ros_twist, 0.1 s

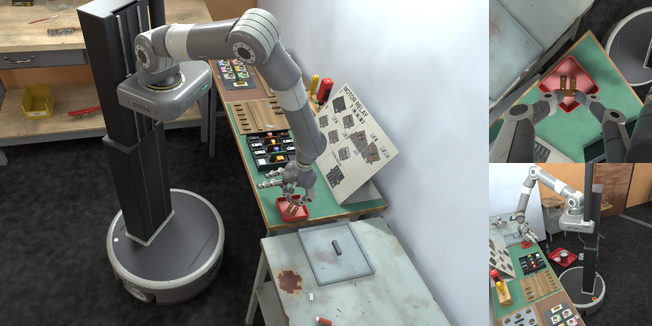R 574 41 70, 1 0 -100, -100 6 -1, 17, tips 0 -24 177, 30 126 155, 0 17 180, -30 126 155. Base. Camera 702 -803 1081, -26 65 -72, 89 45 9

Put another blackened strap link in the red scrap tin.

twist: {linear: {x: -0.003, y: 0.002, z: -0.101}, angular: {x: 0.00, y: 0.00, z: 0.00}}
gripper: {position: 0.003}
thumb: {thumb_x: 0.000, thumb_y: 0.000, thumb_z: 0.000}
index: {index_x: 0.000, index_y: 0.000, index_z: 0.000}
middle: {middle_x: 0.000, middle_y: 0.000, middle_z: 0.000}
ring: {ring_x: 0.000, ring_y: 0.000, ring_z: 0.000}
cmd_vel: {linear: {x: 0.000, y: 0.000}, angular: {z: 0.00}}
